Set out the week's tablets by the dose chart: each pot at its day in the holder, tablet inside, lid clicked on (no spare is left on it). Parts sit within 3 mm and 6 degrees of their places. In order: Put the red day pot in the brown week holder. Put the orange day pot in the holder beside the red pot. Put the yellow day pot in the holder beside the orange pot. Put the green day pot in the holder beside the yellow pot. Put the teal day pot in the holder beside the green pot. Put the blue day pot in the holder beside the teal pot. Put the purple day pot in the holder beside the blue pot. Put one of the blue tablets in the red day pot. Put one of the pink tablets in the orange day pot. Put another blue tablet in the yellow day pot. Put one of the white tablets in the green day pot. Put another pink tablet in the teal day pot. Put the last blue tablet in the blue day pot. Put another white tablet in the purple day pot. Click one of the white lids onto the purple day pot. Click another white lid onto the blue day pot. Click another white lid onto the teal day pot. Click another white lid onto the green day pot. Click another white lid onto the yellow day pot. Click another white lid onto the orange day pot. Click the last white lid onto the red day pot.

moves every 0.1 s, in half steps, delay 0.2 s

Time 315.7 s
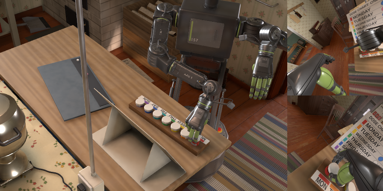C542 R567796517500600500443500418034t515523624i524570625m507573625r490543556l478542551e525743588 L622742539500600500527500596096t515512623i521394624m504394625r487393622l472396602e695731578

R501510496
R501510496
R501512496
R502512499
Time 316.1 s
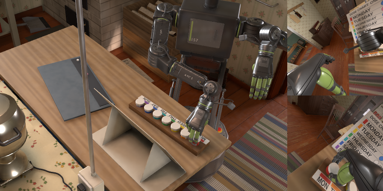C542 R568797517500600500443500418034t515523624i524570625m507573625r490543556l478542551e526744588 L622742539500600500527500596096t515512623i521394624m504394625r487393622l472396602e695731578

R502510499
R501512496
R501514496
R501514496
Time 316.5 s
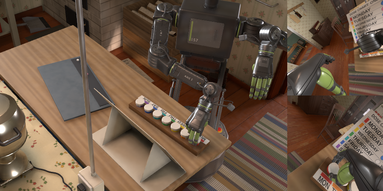C542 R568799517500600500443500418034t515523624i524570625m507573625r490543556l478542551e526745589 L622742539500600500527500596096t515512623i521394624m504394625r487393622l472396602e695731578

R500516498t503526492i498489497m499485495
R500518498t503530490i498488497m499484495
R500518498502502500500t504534488i498486496m499482494
Rt504535487i498485496m500481493
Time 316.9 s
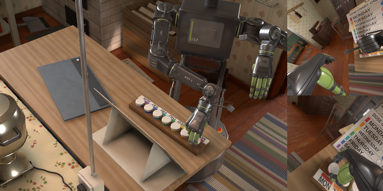C542 R568801517500600499443500418034t515523624i524570625m506573624r490543556l478542551e526746589 L622742539500600499527501596096t515512623i521394624m504394625r487393622l472396602e695731577

R500516498
hold
hold
R500510498t501518495i499492498m500490497
R500504498t499500500i500499500m500499500
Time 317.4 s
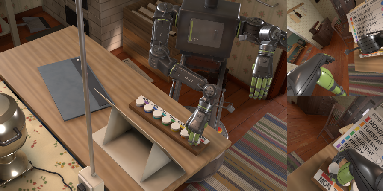C542 R568801517500600499442500418034t516523624i524570625m506573624r490543556l478542551e526746589 L622742539500600500527500596096t515512623i521394624m504394625r487393622l472396602e695731577

R500504498502500500500t500498500i500502500m500502500
Rt500497500i500504500m500504500
R502502499t500490500i500511500m500511500r500499502l500499501
Rt500486500i500514500m500513500r500497503l501498505
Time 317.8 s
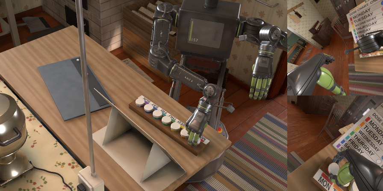C542 R568801517500600500442500418039t515520624i524572625m506575624r490543556l478542551e526746589 L622742539500600500527500596096t515512623i521394624m504394625r487393622l472396602e695731577

Rt500491500i500509500m500506500r500498506l500499503
Rr500499504l501498505
R501494496m500498501l500500503
R500484498r500500502
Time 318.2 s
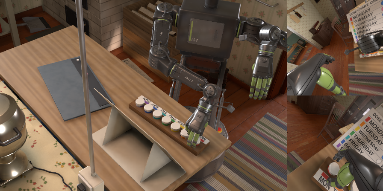C542 R568801517500600500442500418062t515508624i524584625m506585624r490540561l478540555e526746589 L622742539500600500527500596096t515512623i521394624m504394625r487393622l472396602e695731578

R502474499r500500502l500500502
R505468503r500500502
R518464519r500500502
R530464536r500500502l501500501e488472499
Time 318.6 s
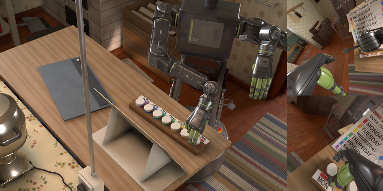C542 R568795518500600500442500418061t515508624i524584625m506584625r490540563l478540558e526743588 L622742539500600500527500596096t515512623i521394624m504394625r487393622l472396602e695731578

R541464552r500500502
R545460559l501499501
R548456562502500500500
R548460562e511466499
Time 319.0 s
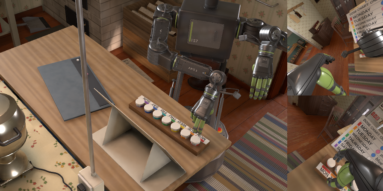C542 R576786529500600500442500418061t515508624i524584625m506584625r490540566l479540559e525738588 L622742539500600500527500596096t515512623i521394624m504394625r487393622l472396602e695731577

R544466554e513454499
R536472544e510462501
R527482532e508480500
R518486519e504480501
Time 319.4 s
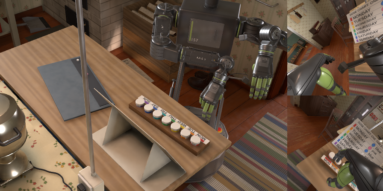C542 R585779541500600500442500418061t515508624i524584625m506584625r490540566l479539560e528731588 L622743539500600500527500596096t515512623i521394624m504394625r487393622l472396602e695731577

R508494508
R504500499
hold
hold
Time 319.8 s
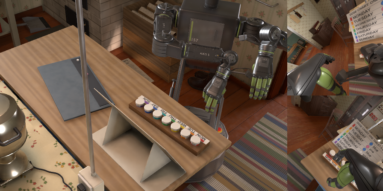C542 R587777544500600501442500418061t515508624i524584625m506584625r490540566l479539560e530728588 L622742539500600500527500596096t515512623i521394624m504394625r487393622l472396602e695731577

hold
hold
hold
hold
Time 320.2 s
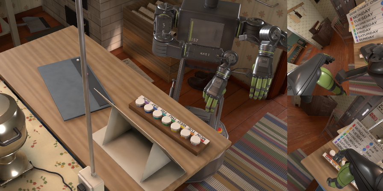C542 R587777544500600501442500418061t515508624i524584625m506584625r490540566l479539560e530728588 L622742539500600500527500596096t515512623i521394624m504394625r487393622l472396602e695731577

hold
hold
hold
hold
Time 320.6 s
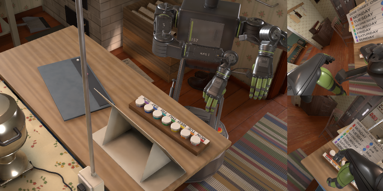C542 R587777544500600501442501418061t515508624i524584625m506584625r490540566l479539560e530728588 L622742539500600500527500596096t515512623i521394624m504394625r487393622l472396602e695731577

done
